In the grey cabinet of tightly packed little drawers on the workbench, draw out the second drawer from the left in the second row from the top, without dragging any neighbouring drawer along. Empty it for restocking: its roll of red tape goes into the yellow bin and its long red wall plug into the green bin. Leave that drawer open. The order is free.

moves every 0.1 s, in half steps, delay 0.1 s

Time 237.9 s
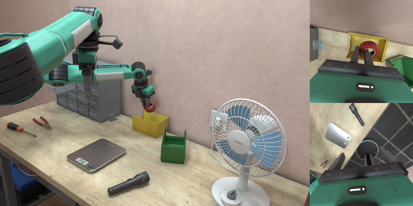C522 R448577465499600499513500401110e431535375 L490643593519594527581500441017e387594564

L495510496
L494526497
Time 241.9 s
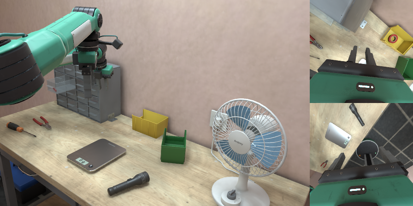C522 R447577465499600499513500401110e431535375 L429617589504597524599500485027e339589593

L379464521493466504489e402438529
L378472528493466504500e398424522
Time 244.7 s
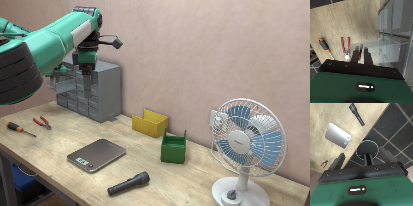C522 R448577465499600499513500401110e431535375 L360635625485599506583510556016e291539591

L499496498500500500484
hold
hold
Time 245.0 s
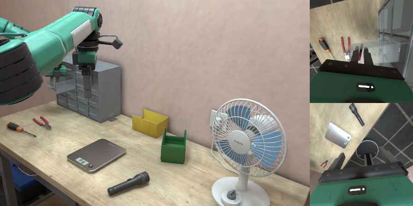C522 R448577465499600499513500401110e431535375 L360635626484599506583510556008e291539591

hold
hold
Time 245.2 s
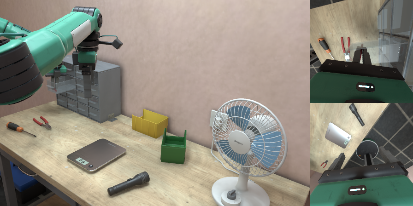C522 R448577465499600499513500401110e431535375 L360635626484599506583510556008e291539591

hold
L503480494
L507460492
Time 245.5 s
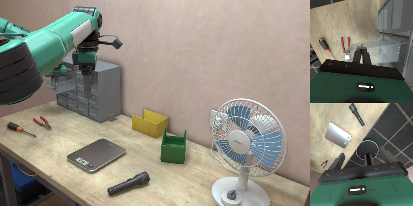C522 R448577465499600499513500401110e431535375 L361633625485599506583510556008e291539591

L507434492
L505418493
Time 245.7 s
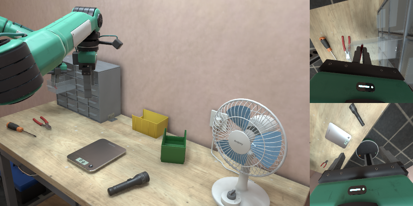C522 R448577465499600499513500401110e431535375 L362627625485599506583510556008e289537590

L510418490502506499500
L520432482502514499500
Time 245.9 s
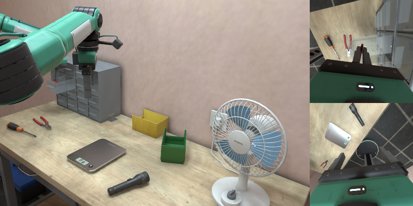C522 R447577465499600499513500401110e431535375 L363618624485599507584509554008e288534589

L543454470504526498500e508514507
L563472456507538496500e519528514
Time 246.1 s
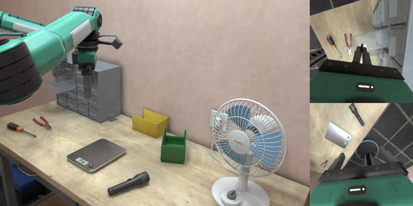C522 R447577465499600499513500401110e431535375 L367613621486599509588508546008e288535589

L581480444508548493500e529542520
L594480435508554493500
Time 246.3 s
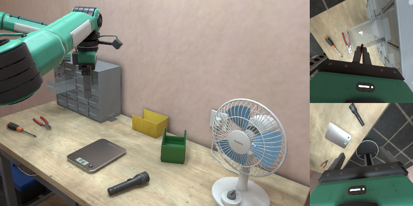C522 R448577465499600499513500401110e431535375 L376611615491599514595505530008e291539591

L600486429510554492500
L603492430510554492500
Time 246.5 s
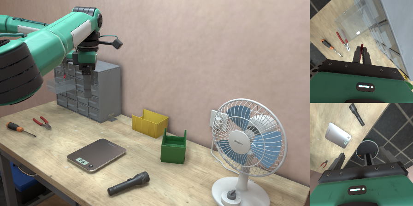C522 R448577465499600499513500401110e431535375 L387609607496598519600502509008e296546594

L606496431508552493500
L607500430508550493500
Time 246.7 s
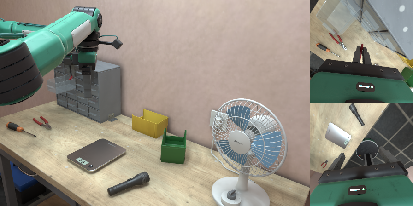C522 R448577465499600499513500401110e431535375 L399609600503598522599500489008e304557597

L608506432508548493500
L607510432509546495500e614618492
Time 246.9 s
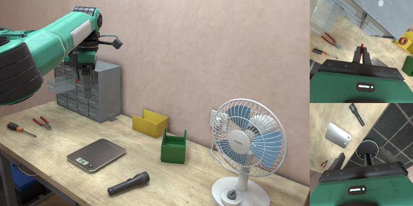C522 R448577465499600499513499401110e431535375 L411610593509597523596498471008e316572598

L606512431509544495500
L606512431508544493500
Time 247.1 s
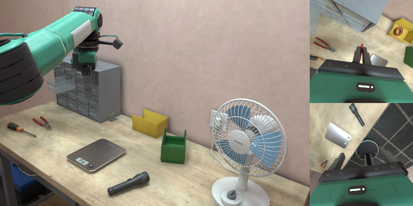C522 R448577465499600499513499401110e431535375 L423611586515596524589497455008e328583596

L606518431508544493500
R496498497 L605520433508542493500
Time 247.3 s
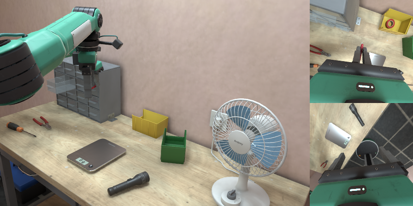C522 R448577465499600499513500401110e431535375 L435613578521595524580497441008e339590593

L605524433506540494500
L605526433506538494500
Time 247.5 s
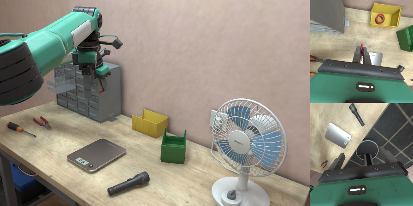C522 R448577465499600499513500401110e431535375 L446616571526594522570497429008e349594588

L606528435506538494500
L604528436506538494500
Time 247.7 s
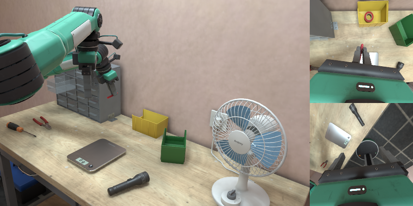C522 R448577465499600499513500401110e431535375 L458619564530593520559498420008e359598583

L604532436506536494500
L602534437506534494500e574510448
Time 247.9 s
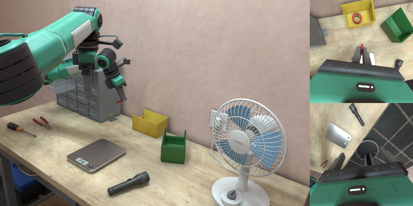C522 R448577465499600499513500401110e431535375 L470623557534592517548499412008e368600577

L602536440506534494500
L600536441506534494500
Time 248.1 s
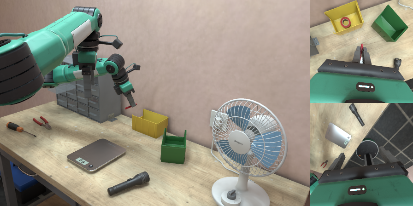C522 R448577465499600499513500401110e431535375 L482627550538591514535500407008e376600571

L600538441506532494500
L600538441506532494500
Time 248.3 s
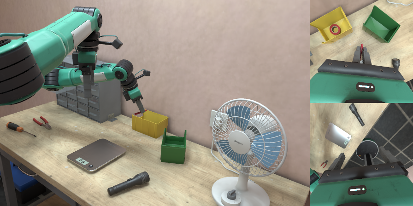C522 R448577465499600499513500401110e431535375 L493631544541591511524502403008e384601564

L602538440506532494500
L599538443504530495500
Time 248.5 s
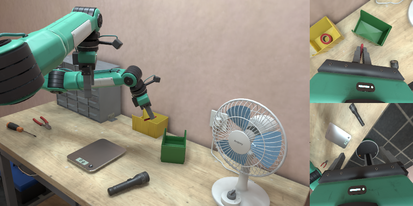C522 R448577465499600499513500401110e431535375 L504636537543590508511504401008e391601555

L589534449504528495500
L574530457504524495500
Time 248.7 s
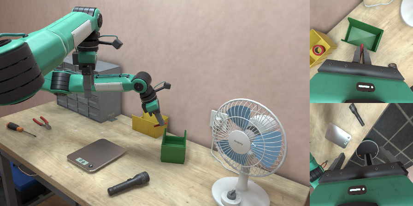C522 R448577465499600499513500401110e431535375 L515640531545589504500505400008e399599546

L552522469504516495500
L532512483503510496500
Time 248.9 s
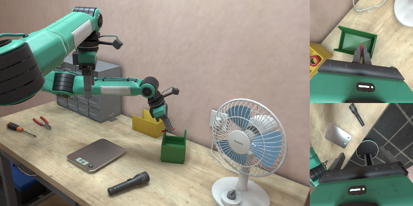C522 R448577465499600499513500401110e431535375 L521643527546589503493506400008e403597539

L513506495
hold
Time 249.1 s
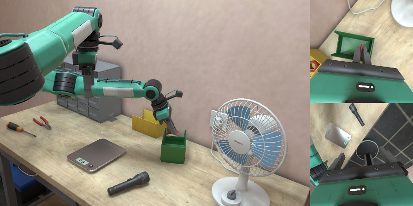C522 R448577465499600499513500401110e431534375 L524644526547588502491507401008e405596536

hold
hold
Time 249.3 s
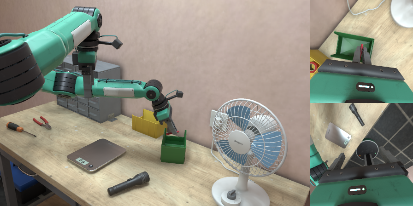C522 R447577465499600499513500401110e431534375 L523644526547588502491507401008e405597536

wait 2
L497498499
L497500499
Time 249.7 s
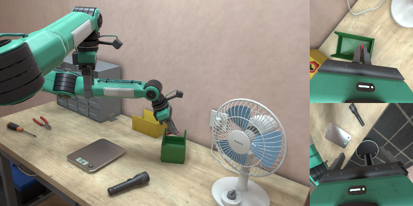C522 R448577465499600499513500401110e431535375 L523644526547588502491507401008e405597536

L497498499
hold
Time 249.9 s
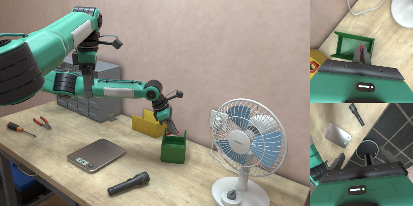C522 R448577465499600499513500401110e431535375 L524644526547588502491507401008e405597536

hold
L495514496497500499500
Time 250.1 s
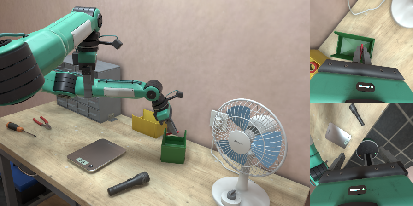C522 R448577465499600499513500401110e431535375 L524644526547588502491507401008e405597536

L496536493496500500500
L498562492494500501500
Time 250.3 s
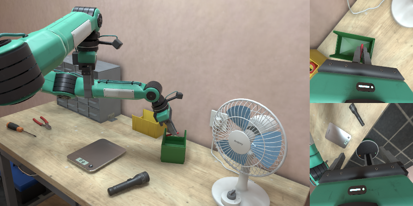C522 R447577465499600499513500401110e431535375 L523648526547588500491505400008e405598535

L499576494
L498576496498500501500
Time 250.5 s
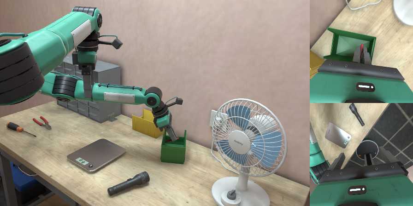C522 R448577465499600499513500401110e431535375 L524657525546589498491503400008e405600531

L498560496
L496540497
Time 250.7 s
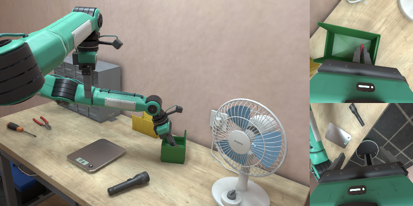C522 R448577465499600499513500401110e431535375 L524664525546589498491502400008e406601527

L494528497502500499514
L493514499
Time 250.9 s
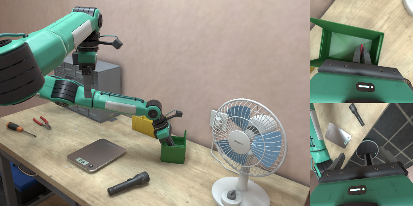C522 R448577465499600499513500401110e431535375 L524668525546589498491503400018e406602525

hold
L495496498
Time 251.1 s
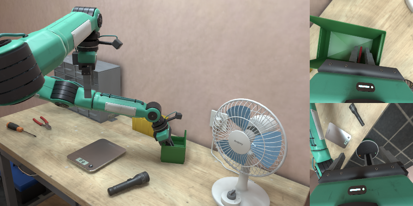C522 R448577465499600499513500401110e431535375 L524669525546589499491503400022e406602525

hold
hold
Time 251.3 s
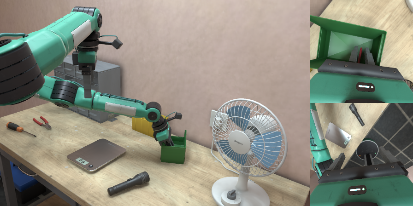C522 R448577465499600500513500401110e431535375 L524669525546589499491503400022e406602525

L495496498
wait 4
L492494498
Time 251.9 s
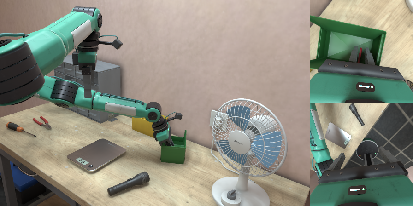C522 R448577465499600499513500401110e431535375 L524669525546589499491503400022e407602525

hold
hold
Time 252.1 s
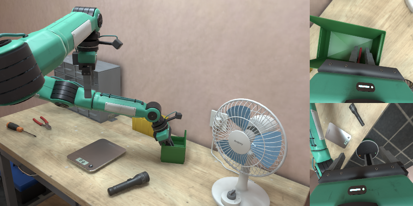C522 R448577465499600500513500401110e431535375 L524669525546589499491503400022e406603526

hold
hold
L495480496
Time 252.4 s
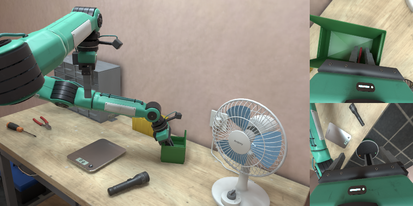C522 R448577465499600499513500401110e431535375 L524669525546589499491503400022e406603526

L494458497
L493434499e501480527
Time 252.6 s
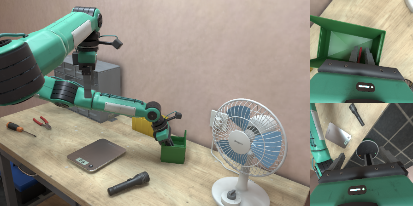C522 R448577465499600500513500401110e431535375 L524666525546589499491503400022e405602528

L493414499500500500511
L485394497
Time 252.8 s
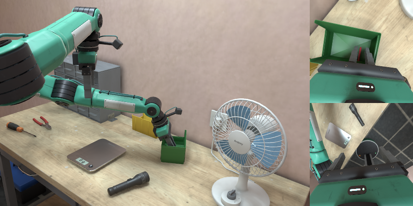C522 R448577465499600500513500401110e431535375 L523659525546589499491503400024e405600533

L472390495498500501519
L458404494
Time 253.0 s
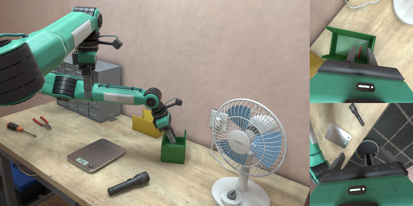C522 R448577465499600500513500401110e431535375 L522647525546589499491503400043e403598539

L452422492500500500507
L459446493
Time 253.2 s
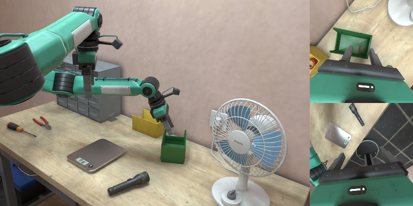C522 R448577465499600500513500401110e431535375 L517637524546589499491503400060e400598545

L472466495
L485484494
